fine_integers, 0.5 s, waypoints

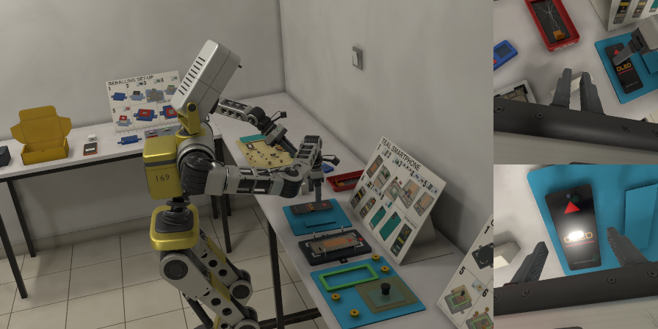R 466 83 847, 0 0 -100, 6 -100 0, 87. L 425 277 948, 63 -33 -70, -47 -88 0, 14. Base. Camera 120 -1704 1835, 5 91 -42, 99 -10 -10
46561,8255,84730,-31373,-957,68,8662,42514,27689,94761,26583,-6621,11089,1413,0,0,0

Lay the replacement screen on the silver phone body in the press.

46680,8198,80358,-31437,-817,-43,8662,42510,27679,94766,26581,-6624,11089,1413,2,2,3
